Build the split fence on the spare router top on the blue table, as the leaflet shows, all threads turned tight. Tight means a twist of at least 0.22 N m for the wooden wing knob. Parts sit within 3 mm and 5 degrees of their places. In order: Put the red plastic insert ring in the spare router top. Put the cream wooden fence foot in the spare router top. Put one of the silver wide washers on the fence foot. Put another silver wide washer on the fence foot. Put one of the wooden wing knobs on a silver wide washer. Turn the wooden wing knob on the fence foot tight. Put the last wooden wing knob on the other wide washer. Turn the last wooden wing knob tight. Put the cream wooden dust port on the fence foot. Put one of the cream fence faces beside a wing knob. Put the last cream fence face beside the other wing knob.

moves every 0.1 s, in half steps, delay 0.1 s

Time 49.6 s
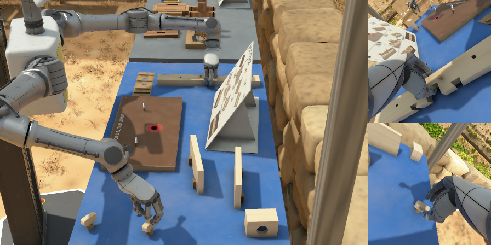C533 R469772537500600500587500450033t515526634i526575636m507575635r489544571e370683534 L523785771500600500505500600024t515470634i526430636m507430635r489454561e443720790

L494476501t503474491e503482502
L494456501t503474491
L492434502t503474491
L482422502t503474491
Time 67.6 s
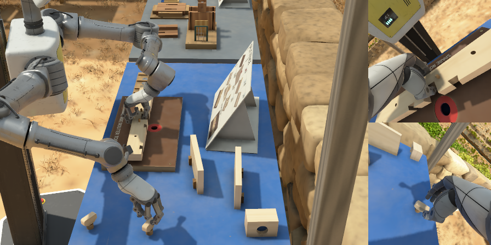C533 R469772536500600500587500450033t515526634i526575636m507575635r489544571e370683534 L451776674501600498600499497024t515471634i526430636m507430635r489453560e456722754

hold
hold
hold
L496494499
L492494497
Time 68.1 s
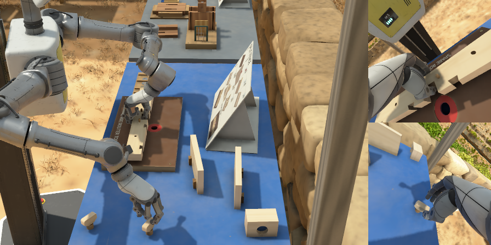C533 R469772537500600500587500450033t515526634i526575636m507575635r489544571e370683534 L451776674500600498600500497024t515470634i526430636m507430636r489453560e456722754

hold
hold
L496494499
L497494501
L501496503
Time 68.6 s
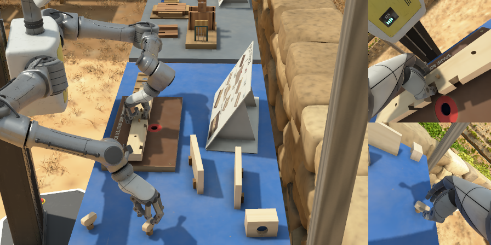C533 R469772537500600500587500450033t515526634i526575636m507575635r489544571e370683534 L451776674500600499600499497024t515471634i527430636m507430635r489453560e456722754

L501496503
L502496504
L502496504
L503496507
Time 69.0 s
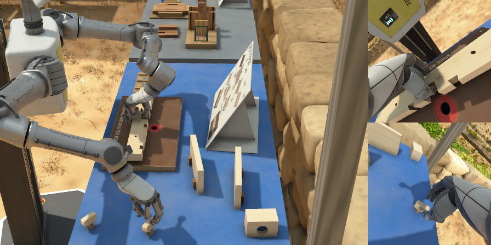C533 R469772537500600500587500450033t515526634i526575636m507575635r489544571e370683534 L451776674500600498600500497024t515470634i526430636m507429636r489453560e456722754

L504496508
L501496506
L497496501
hold
hold
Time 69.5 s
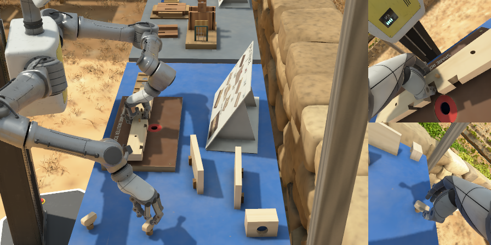C533 R469772537500600500587500450033t515526634i526575636m507575635r489544571e370683534 L451776674500600498600500497024t515470634i526430636m507429636r489453560e456722754

hold
hold
L498496503499500502500
L497496505496500502500
L497496505496500502500
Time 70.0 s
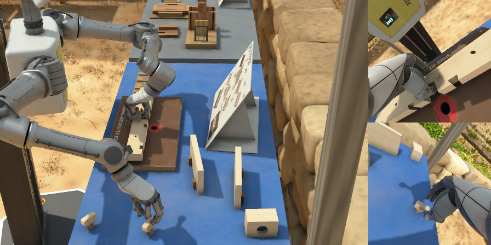C533 R469772537500600500587500450033t515526634i526575636m507575635r489544571e370683534 L451776674500600498600500497024t515470634i526430636m507429636r489453560e456722754

L497494505496500502500
L498494506496500502500
L498494506496500502500t506474492i497516495m499512495
hold
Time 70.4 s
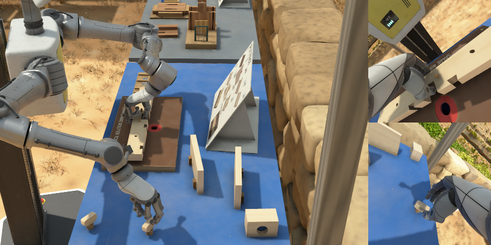C533 R469772537500600500587500450033t515526634i526575636m507575635r489544571e370683534 L451776674498600495600502497024t515470634i526430636m507429636r489453560e455723756

L497496505
L497496505
hold
hold
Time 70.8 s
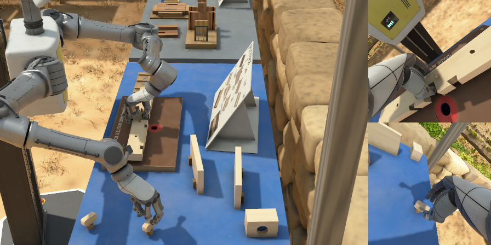C533 R469772537500600500587500450033t515526634i526575636m507575635r489544571e370683534 L451776674497600494600502497024t515471634i526431636m506430635r489453560e455723756

L498498503e501496498
L498502503e501498496
L499504502e499502497
L499506502e499504497
L499504502e499504497
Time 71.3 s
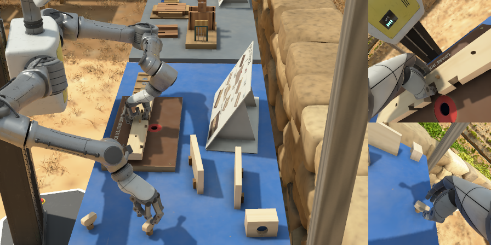C533 R469772537500600500587500450033t515526634i526575636m507575635r489544571e370682534 L451777674497600494600503497024t515471634i526430636m506430635r489453560e455723756

L498500503e499504497
L495502504e500500500
hold
L494502505
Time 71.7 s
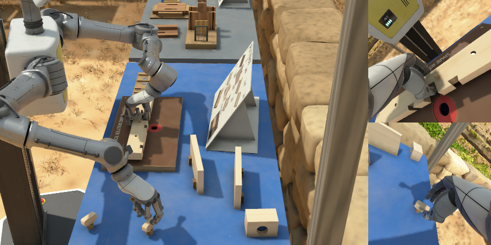C533 R469772537500600500587500450033t515526634i526575636m507575635r489544571e370683534 L451778674498600494600502497024t515471634i526431636m506430635r489453560e455724756

hold
hold
L498504503t506473491i498514495m500510496
hold
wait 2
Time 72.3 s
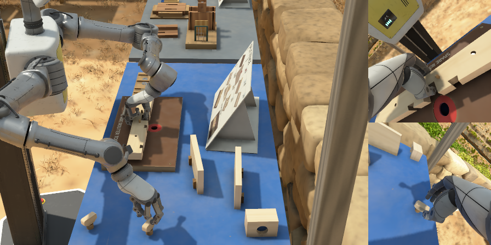C533 R469772537500600500587500450033t515526634i526575636m507575635r489544571e370683534 L451778675498600494600502497024t515471634i526431636m506430635r489453560e455724756

L498502503
L496500502
hold
L497500501
hold
L496500499
hold
hold
L496502502
L496504502
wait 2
